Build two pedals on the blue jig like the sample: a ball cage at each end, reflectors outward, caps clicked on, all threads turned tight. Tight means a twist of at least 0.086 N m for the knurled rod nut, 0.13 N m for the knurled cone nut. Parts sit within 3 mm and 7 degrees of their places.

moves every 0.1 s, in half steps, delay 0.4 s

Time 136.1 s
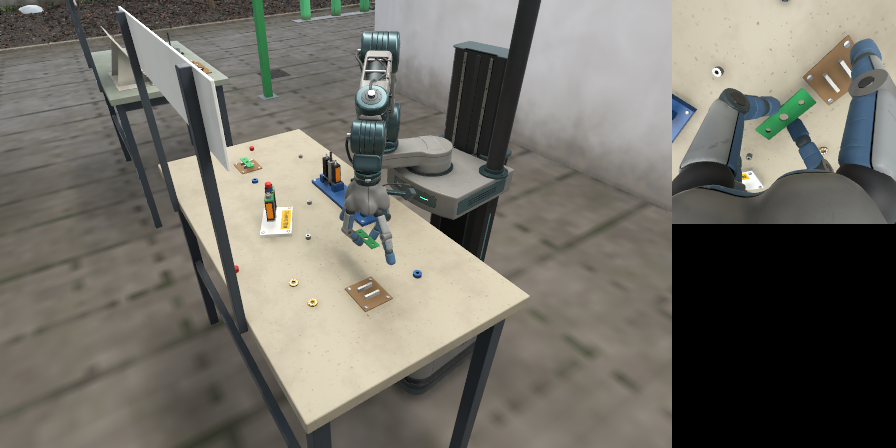C536 R513658459500600499415499447019t500481657i600500655m500518657r396500653e523566526

R497468620r503500501
R495474616
R497480609
R498490593
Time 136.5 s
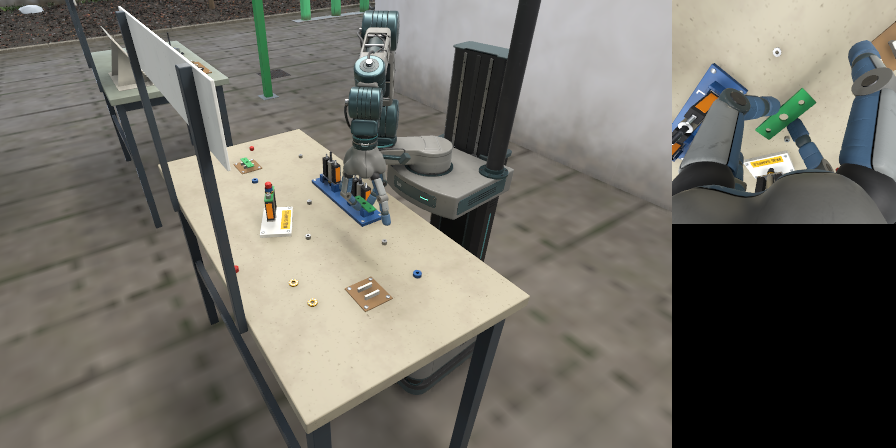C536 R512649484500600499415499447019t500481657i598500655m500518657r399500654e525560552

R499500574
R499510545
R500514523
R500510508
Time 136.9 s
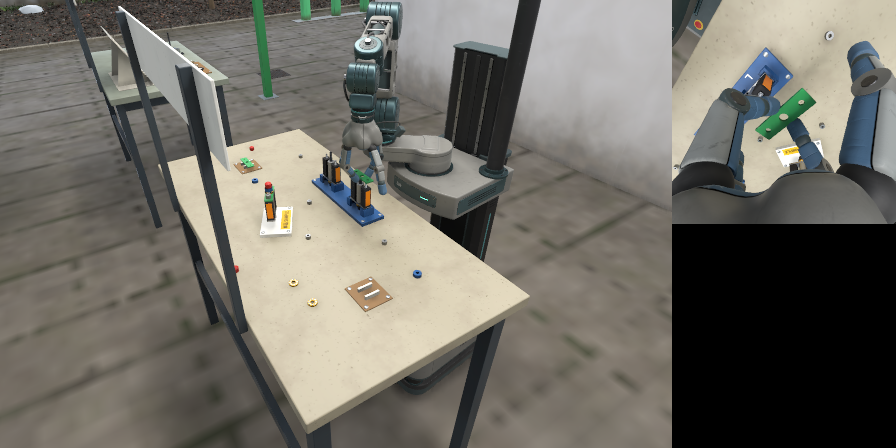C536 R512643509500600499415499447019t500481657i597500656m500518657r401500655e530559576

hold
hold
hold
hold
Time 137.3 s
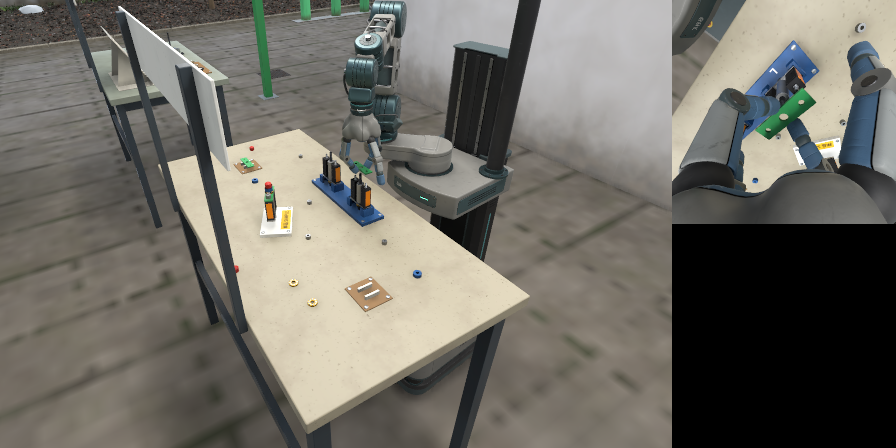C536 R512645520500600500415500447019t500481657i597500656m500518657r402500655e533560586

R497510500
R497520500
R499522499
R500520500
R500520500
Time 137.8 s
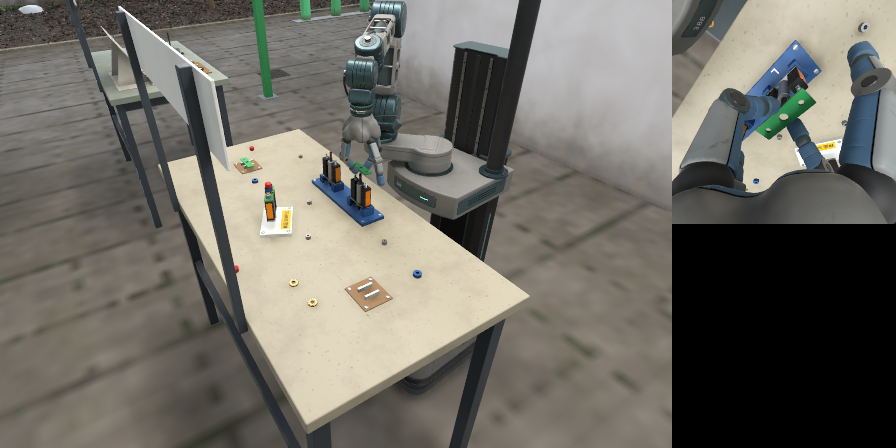C536 R511646520500600500415500447019t500481657i597500656m500518657r402500655e533560586

R500520500
R500522500
R500522500
R500522500
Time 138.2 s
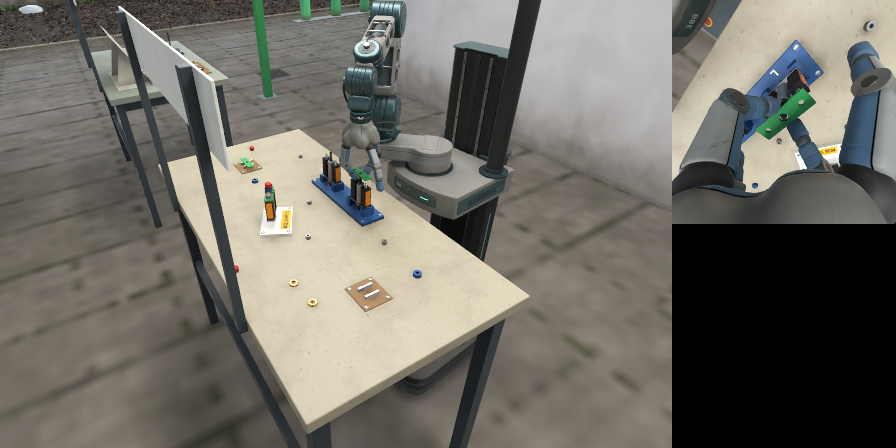C536 R511650520500600500415500447019t500481657i597500656m500518657r402500655e533560584

R500518500
R500510500
hold
hold
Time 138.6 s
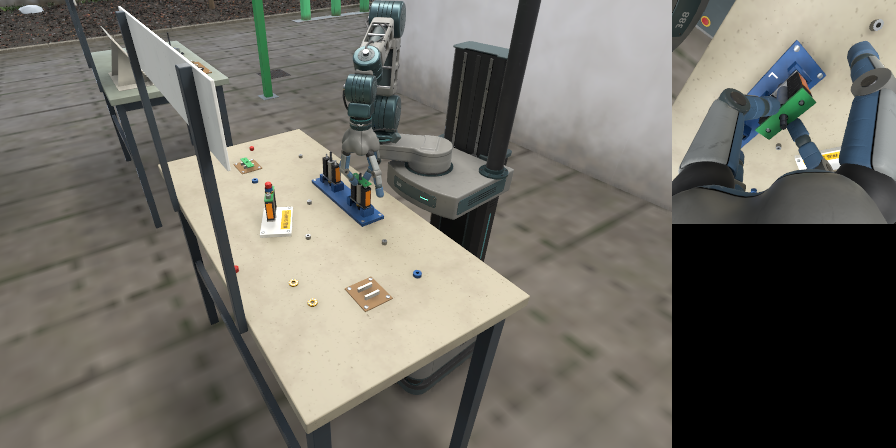C536 R511655520500600500415500447019t500481657i597500656m500518657r402500655e532560582

Rt500507497m500489494
Rt500502499m500496498
Rt500499500m500501500
Rt500497500m500503500
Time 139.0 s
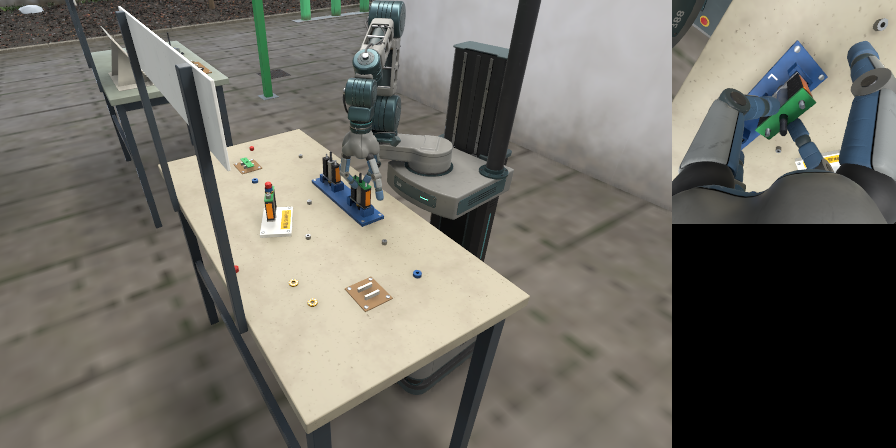C536 R511657520500600500415500447019t500480657i597500656m500518657r402500655e532559581

Rt500495500m500505500
Rt500494500i512500494m500507500r488500493
Rt500496500i518500490m500505500r482500489
Ri515500491r482500489
R500498500t500496500i514500490m500505500r485500490
R500486500i512500491r490500492
R500470500i509500493r493500494
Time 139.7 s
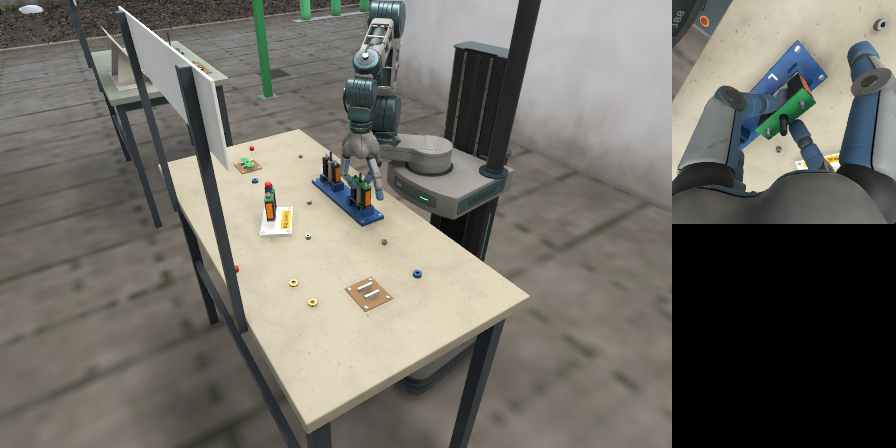C536 R511657520500600500415500447029t500475657i599500655m500523657r400500655e532560581

R500454500i506500495
R499444501r498500498
R487452510i502500498
R471468522
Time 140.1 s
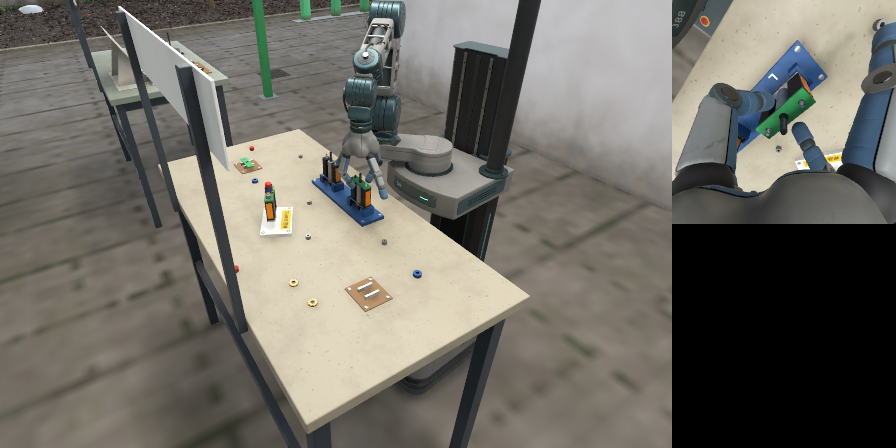C536 R511655520500600500415500447040t500470657i620500642m500529657r379500641e532560583

R447482540
R426490555
R411498566e511490500
R404504570
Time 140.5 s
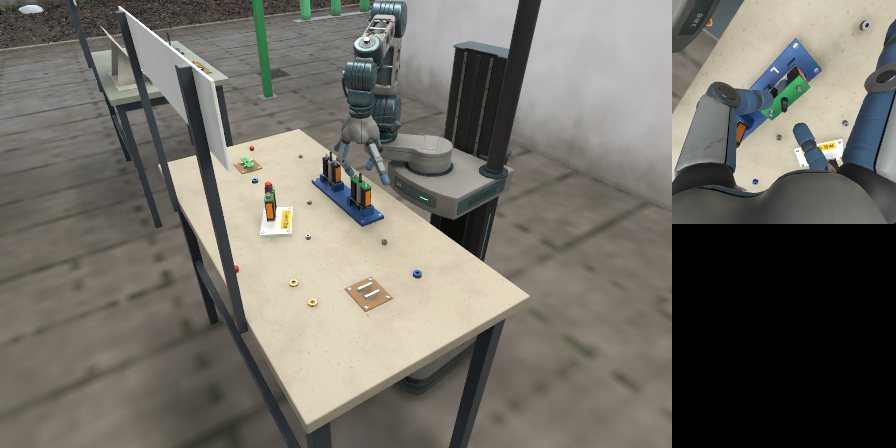C536 R510645521500600500415500447041t500470657i623500639m500530657r377500639e534560586

R403510575
R401512573
R401514573
R400514575
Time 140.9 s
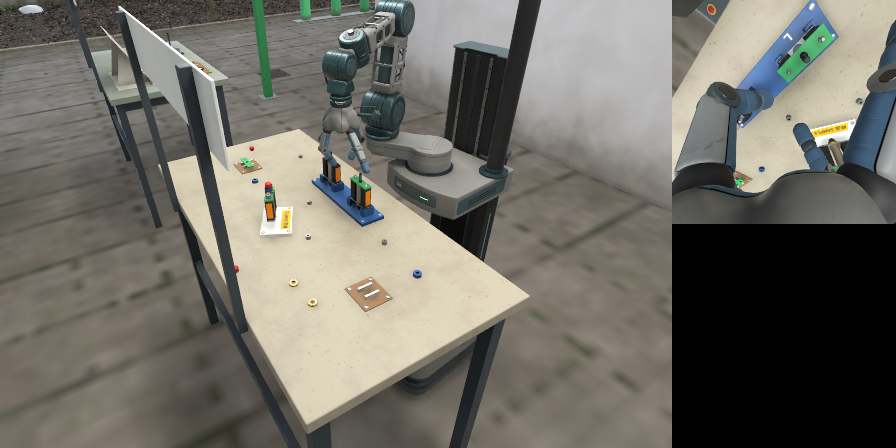C536 R493643534501600500415501447041t500470657i624500638m500530657r376500639e537559587

R400518575
R401520573
R401520573
R401522570
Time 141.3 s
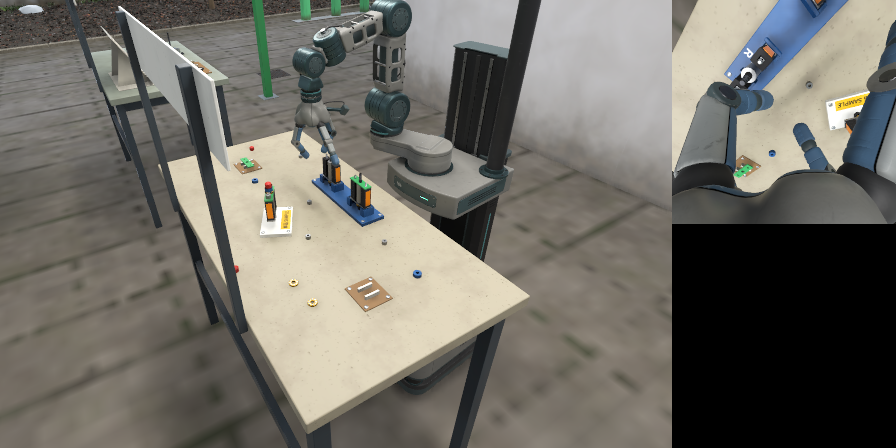C536 R475645548501600500415501447041t500470657i624500638m500530657r376500639e533559585

R401524570e423532510
R401526570
R401528573
R403530569
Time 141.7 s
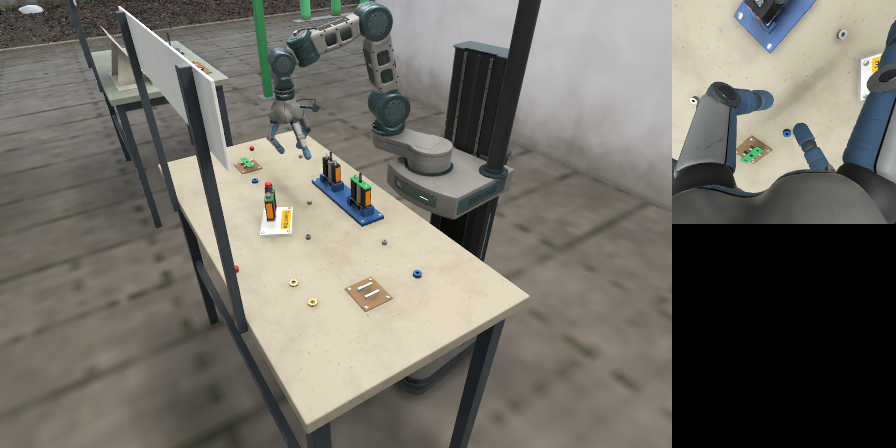C536 R454648565501600500415501447041t500470657i624500638m500530657r376500639e519561583

R407534565
R414534561
R430534548
R446532536
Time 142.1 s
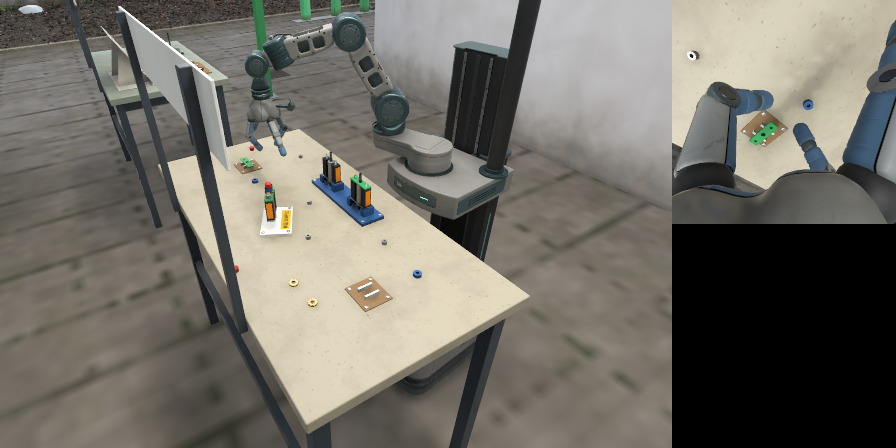C536 R433654581501600500415501447041t500470657i624500638m500530657r376500639e501569586

R464528521
R480522508
R492512500
R497504500
